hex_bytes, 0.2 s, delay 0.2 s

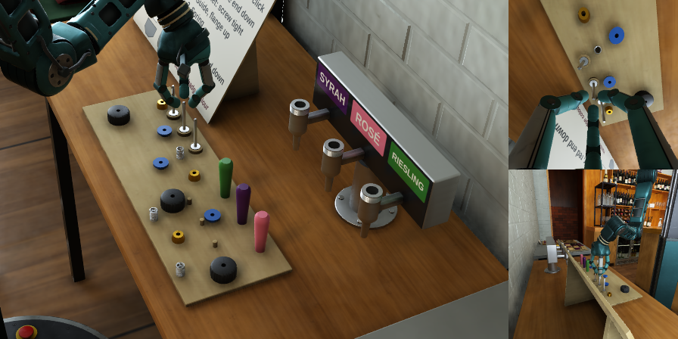R -88 919 1242, 0 100 0, -90 0 44, 18, tips 0 -17 153, 15 9 152, -15 8 153. Base. Camera 1010, 3 66 75, 100 -4 0

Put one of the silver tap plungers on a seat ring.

803800829800800800E05800800800800800800800800800800800800
